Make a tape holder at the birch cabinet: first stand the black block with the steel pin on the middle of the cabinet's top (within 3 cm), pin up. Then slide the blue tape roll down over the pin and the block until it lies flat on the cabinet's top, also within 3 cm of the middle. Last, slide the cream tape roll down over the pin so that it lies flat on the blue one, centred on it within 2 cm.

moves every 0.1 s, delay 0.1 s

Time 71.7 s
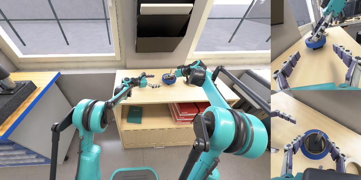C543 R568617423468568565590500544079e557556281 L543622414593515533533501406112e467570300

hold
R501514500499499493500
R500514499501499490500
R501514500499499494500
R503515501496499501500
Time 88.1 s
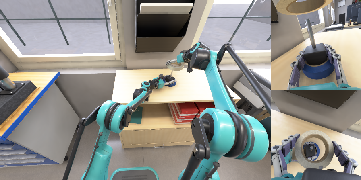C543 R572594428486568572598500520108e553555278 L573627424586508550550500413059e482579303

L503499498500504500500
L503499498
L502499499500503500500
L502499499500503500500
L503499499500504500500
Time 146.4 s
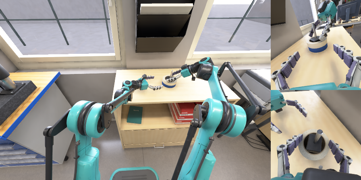C543 R570620421440569540555501583095e566567297 L544623410591515540540500408114e467566294

R499513498500500497500
R498513496506501492500
R498513495510501490500
R499513498505500494500
R501514501497499499500
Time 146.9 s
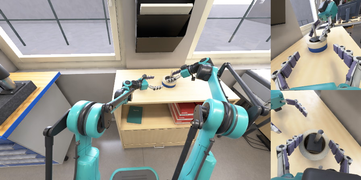C543 R569620420442569543556496583094e565565295 L544622410591515540540500408114e468566295

R504514504495499500500
hold
hold
hold
R503513502492500502500
R503513503489500505500
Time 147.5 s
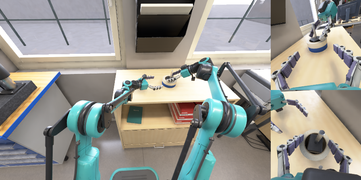C543 R569620420440569540555499583094e566567297 L544622410591515540540500408114e468567295

R503513502493500502500
R501513500500500498500
R500513497507500493507
R500513497509500491500
R501513499504500493500
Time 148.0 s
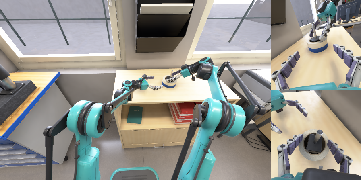C543 R569620420440569540555500583094e566567297 L544623410591515540540500408114e467566294

R503513502498499497500
R505513504496500499500
hold
R504513502498500499500
hold
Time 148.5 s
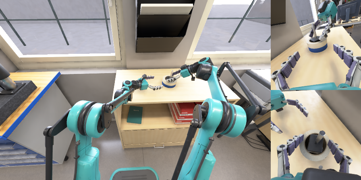C543 R569620420440570540555499584094e566567297 L544623410591515540540500408114e468567295

hold
hold
R504512502493501502500
R504513502489500505500
R503512501493501502500
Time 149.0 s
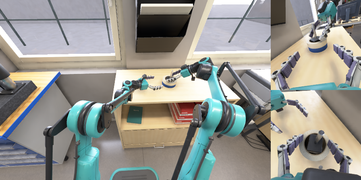C543 R570620421439569539555500584094e567567298 L544622410591515540540500408114e468566295

R502512498499501497500
R500512496506501493500
R501512496509501491500
R502512499505500494500
R505510502498499498500 L500499500
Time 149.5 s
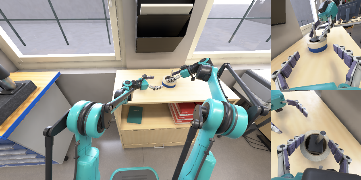C543 R569620420441569542556497583094e566566296 L544622410591515540540500408114e468566294

R507497503496499499500 L495497496
R507489502 L492495492
R505488500 L492495492
hold
hold
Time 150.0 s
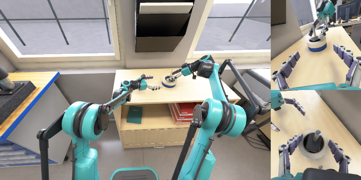C543 R570618419441571539555500583092e565567296 L541621407590515540540500408114e465565291

L499498499
R499499500
R499498499 L499498499
R502494496500500500523 L497497497
R511484490 L492495493
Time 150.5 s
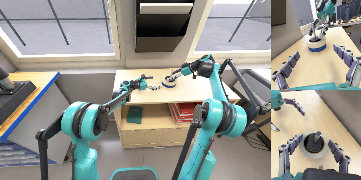C543 R570617419441571539555500583092e565566295 L541621407591515540540500408114e465564290

R520473483500501500500 L487493489
R528466476500505500500 L483491485
R529465471500509500500 L482490484
R527469467499515499500 L481490485
R523474466499519499500 L481490485
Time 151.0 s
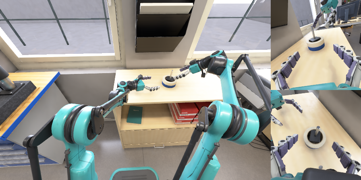C543 R579606412444571542560500580115e566563290 L535619402590515540540500408114e463562286

R519479467499520498500 L482490485
R516482471499519499500 L482490485
R513485476499515499500 L482490485
R510488482499512499500 L484492487
R506492489 L490494491
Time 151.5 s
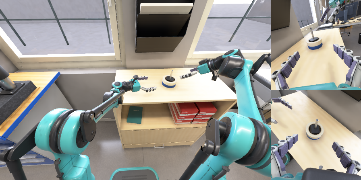C543 R587599400458573554579500562115e560555274 L528615397591515540540500408114e461558280

hold
R500498498
hold
hold
hold
hold
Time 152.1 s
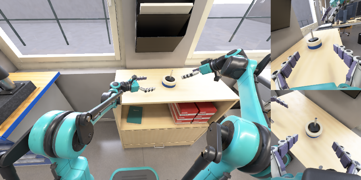C543 R589598398460573556581500558115e559554271 L527614395591515540540500408114e460557278

L498498499
L498498498
hold
L498498498
hold
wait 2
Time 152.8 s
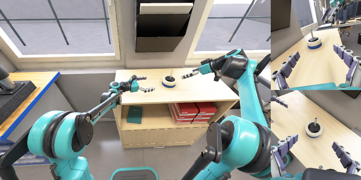C543 R589598398460573556581500558115e559554271 L526614395591515540540500408114e460557278

hold
hold
hold
hold
hold
